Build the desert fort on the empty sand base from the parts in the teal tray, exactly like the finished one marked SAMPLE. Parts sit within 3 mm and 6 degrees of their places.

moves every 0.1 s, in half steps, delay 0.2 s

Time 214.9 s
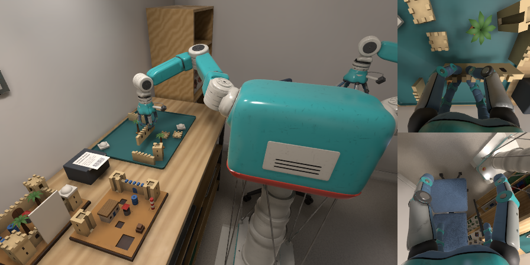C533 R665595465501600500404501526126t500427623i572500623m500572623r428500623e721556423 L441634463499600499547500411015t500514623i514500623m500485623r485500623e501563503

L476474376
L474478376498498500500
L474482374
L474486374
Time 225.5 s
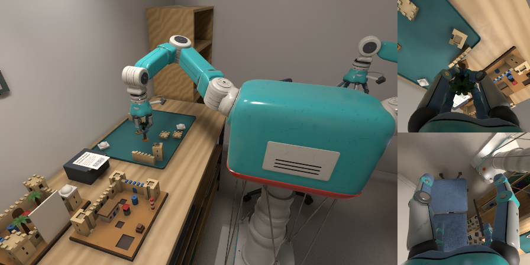C533 R665595465501600500404501526126t500427623i572500623m500572623r428500623e721556423 L447615423501600500596499472003t500506624i508500624m500489624r492500623e477553488

L474516376498470500500
L474528380498472502500
L477548386500472502500
L479566398500474500500
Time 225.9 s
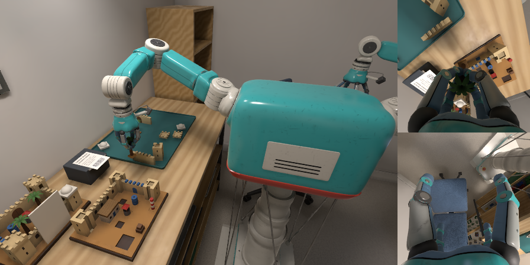C533 R665595464501600500404501526126t500427623i572500623m500572623r428500623e721556423 L442616396501600500600499494003t500506624i508500624m500489624r492500623e457553467

L484582421500480500500
L489588449498488500500
L495574474498494500500
L497552492
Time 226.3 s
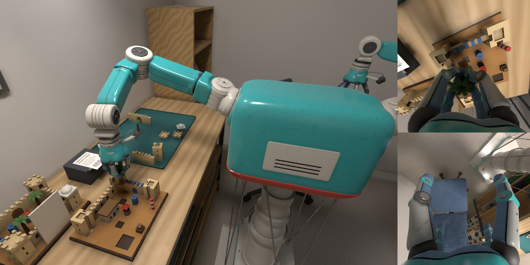C533 R665595464501600500404501526126t500427623i572500623m500572623r428500623e721556423 L438629374501600500599499512003t500506624i508500624m500489624r492500623e447556444

L500526500
hold
hold
hold
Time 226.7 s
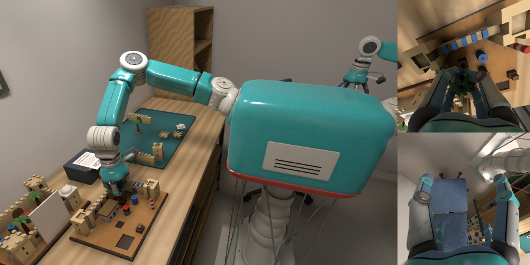C533 R665595464501600500404501526126t500427623i572500623m500572623r428500623e721556423 L437641371501600500599499515003t500506624i508500624m500489624r492500623e445559437

L500500500502498504500
L500506500
L500514500502498502500
L500518500
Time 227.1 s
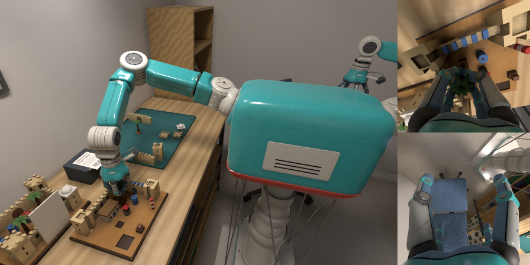C533 R665595464501600500404501526126t500427623i572500623m500572623r428500623e721556423 L437641371500600500599500515003t500506624i508500624m500489624r492500623e445559437

L500512500
hold
L500500500i485499492m501517491r513499493
hold
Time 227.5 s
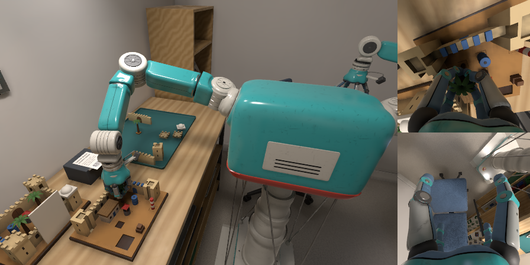C533 R665595464501600500404501526126t500427623i572500623m500572623r428500623e721556423 L437645371500600501599500516003t500506624i508500624m500489624r492500623e445560435

hold
Li485499491m501517491r513499493
Lt500495497i492499496m501509496r507499497
Lt500499500i499500500m500501500r501500500
Lt500502500i502500500m500499500r499500500
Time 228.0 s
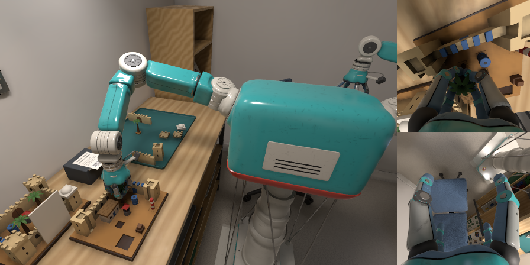C533 R665595464501600500404501526126t500427623i572500623m500572623r428500623e721556423 L437645371499600501599500516003t500506624i508500624m500489624r492500623e445560436

Lt500503500i503500500m500497500r497500500
Lt500504499i504500499m500496499r496500499
Lt500509499i507500499m500492499r492500499
Lt500511499i508500499m500492499r491500499
Lt500508500m500496500r494500500
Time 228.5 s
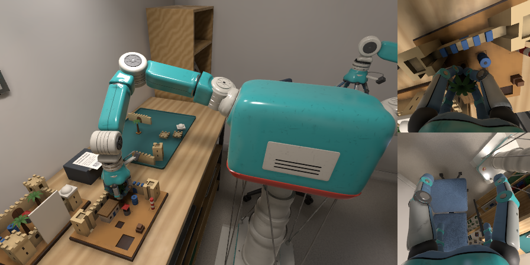C533 R665595464501600500404501526126t500427623i572500623m500572623r428500623e721556423 L437645371499600501599500516009t500509624i511500624m500486624r489500623e445560436

Lm500499500
hold
L500494498t500503500i503500501m500498500r497500501
L500488498m500498500
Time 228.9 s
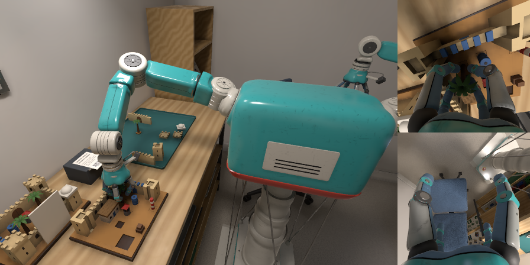C533 R665595464501600500404501526126t500427623i572500623m500572623r428500623e721556423 L437645371499600501599500516025t500519623i518500623m500480623r482500623e445560435

L500484500t500504500i505500500m500496500r495500500
L500486500t500503500
L500488500t500505500i505500500m500495500r495500500
L500490500r496500500
